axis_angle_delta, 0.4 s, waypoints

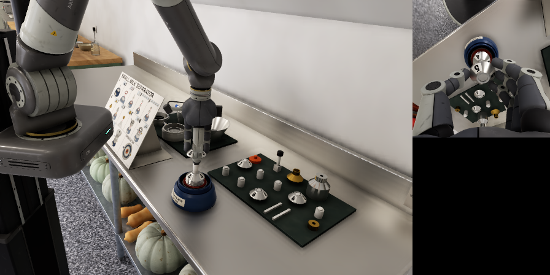R 413 162 182, -1 2 -100, -12 99 2, 54, tips 0 -37 176, 30 30 177, 0 41 179, -30 29 177. Base. Camera 489 -637 620, -6 90 -44, 99 9 6

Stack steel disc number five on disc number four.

position: 0.1 0.0 -2.7; rotation: 0.99 -0.12 0.00 1.6; gripper: 3.9; thumb: 0.0 0.7 -0.1; index: 0.0 0.0 0.0; middle: 0.0 -1.0 -0.1; ring: 0.0 0.0 0.0
base: 0.0 0.0 0.0
